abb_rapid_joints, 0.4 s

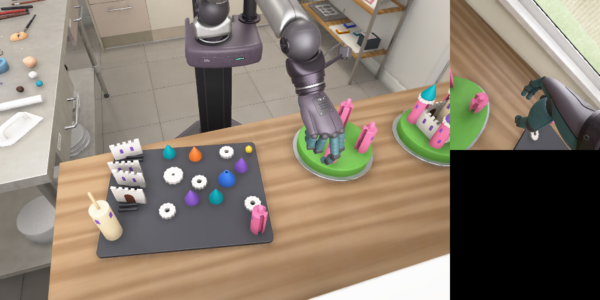R joints -11 38 8 69 -3 35 -4, 696 198 154, 1 -1 -100, 94 35 0, 46, tips 15 17 124, 24 77 125, 6 77 125, -10 40 66, -21 39 59. Torso joints 657. Camera 1131 -51 678, -65 5 -76, 9 100 -1
MoveAbsJ [-10.7,38.4,7.5,69.3,-2.9,35.3,-3.8], vmax, fine, tool0;
g_MoveTo 45.6;
Set_thumb [14.6,16.5,124.1];
Set_index [23.7,77.2,125.0];
Set_middle [6.0,76.9,125.0];
Set_ring [-9.6,39.7,66.2];
Set_little [-21.3,39.5,59.3];
Set_torso [657.1];

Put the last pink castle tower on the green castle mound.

MoveAbsJ [-16.9,42.6,-6.8,62.6,-6.8,38.6,17.7], vmax, fine, tool0;
Set_thumb [14.6,16.6,124.2];
Set_index [23.7,77.6,125.0];
Set_middle [6.0,77.7,125.0];
Set_ring [-9.6,39.6,65.9];
Set_little [-21.2,39.5,59.1];
